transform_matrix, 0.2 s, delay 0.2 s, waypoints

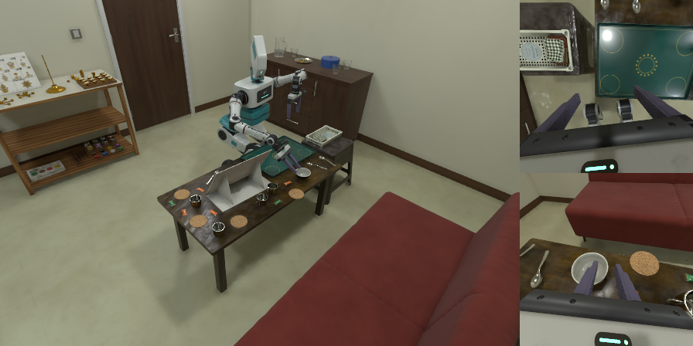R 726 -433 99, 74 10 -66, -1 -99 -16, 40. L 439 -28 274, 0 0 -100, 0 -100 0, 128. Base. Camera 1455 -1897 1245, -46 66 -59, 81 59 2
right matrix: 0.670 -0.011 0.742 0.726 -0.124 -0.987 0.098 -0.433 0.732 -0.158 -0.663 0.099; gripper: 0.040
left matrix: 1.000 0.000 0.000 0.439 0.000 -1.000 0.000 -0.028 0.000 0.000 -1.000 0.274; gripper: 0.128
base: 0.000 0.000 0.000

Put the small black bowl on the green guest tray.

right matrix: 0.672 -0.013 0.741 0.749 -0.126 -0.987 0.097 -0.429 0.730 -0.159 -0.665 0.058
left matrix: 1.000 0.000 -0.001 0.439 0.000 -1.000 0.000 -0.028 -0.001 0.000 -1.000 0.274
